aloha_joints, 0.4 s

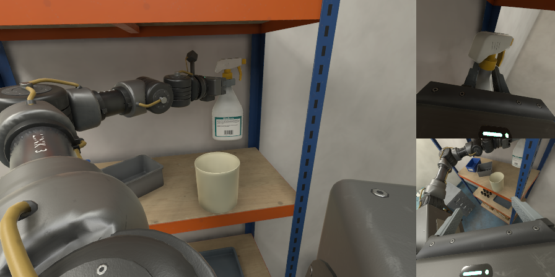R joints 131 41 -69 126 -49 23 -36, 358 -32 423, 21 81 -55, 95 -30 -7, 110. L joints 105 60 -104 90 0 -2 -82, 755 355 309, 89 -45 -1, -45 -89 0, 30. Torso joints 879. Camera 32 206 407, 89 27 -37, 28 -96 -4
[1.826, 1.041, -1.815, 1.564, 0.008, -0.035, -1.439, 0.27, 2.290, 0.708, -1.204, 2.207, -0.851, 0.408, -0.621, 1.00, 0.879]

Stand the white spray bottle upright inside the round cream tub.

[1.947, 1.221, -1.803, 1.880, -0.106, -0.154, -1.410, 0.00, 2.290, 0.710, -1.202, 2.211, -0.850, 0.407, -0.618, 1.00, 0.879]
